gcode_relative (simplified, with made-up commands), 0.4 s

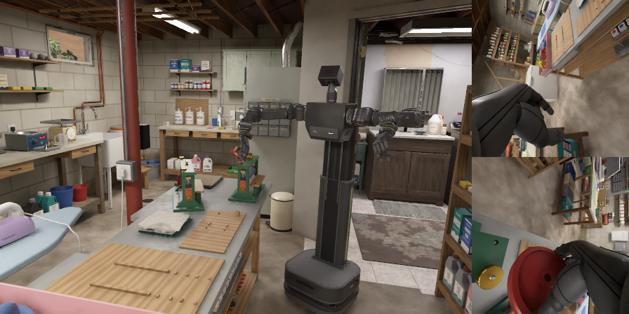R 619 -251 291, 48 -30 -82, 26 95 -19, 81, tips 13 -22 98, 18 96 101, 3 94 103, -10 90 102, -23 87 86. L 559 535 392, 20 46 -86, -94 33 -4, 17, tips 12 -19 105, 13 -60 105, 5 -37 62, -8 -34 55, -18 -33 50. Base. Camera 1962 1024 667, -70 -68 -20, -70 72 2

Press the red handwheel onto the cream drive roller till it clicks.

T1 G91 G1 X-29.0 Y-50.4 Z28.2 A-17.9 B-10.3 C13.9 S80.6
T2 G91 G1 X-0.3 Y-0.4 Z0.3 A0.0 B0.0 C0.0 S16.5
